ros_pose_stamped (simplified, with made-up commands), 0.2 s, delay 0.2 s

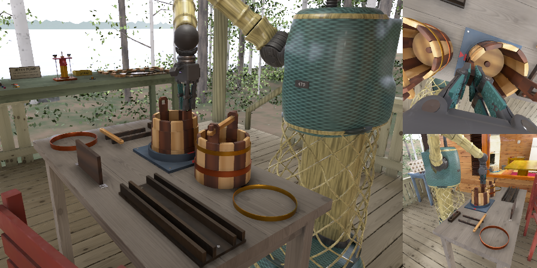R 615 -200 1000, 0 0 -100, -4 -100 0, 9. Base. Camera 1326 687 1271, -63 -71 -32, -75 66 1
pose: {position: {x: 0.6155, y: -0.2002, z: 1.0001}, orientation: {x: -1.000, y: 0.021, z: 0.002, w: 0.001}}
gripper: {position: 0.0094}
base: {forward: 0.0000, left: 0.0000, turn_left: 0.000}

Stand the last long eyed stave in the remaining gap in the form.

pose: {position: {x: 0.6154, y: -0.2003, z: 0.9968}, orientation: {x: -1.000, y: 0.022, z: 0.002, w: 0.001}}
gripper: {position: 0.0004}
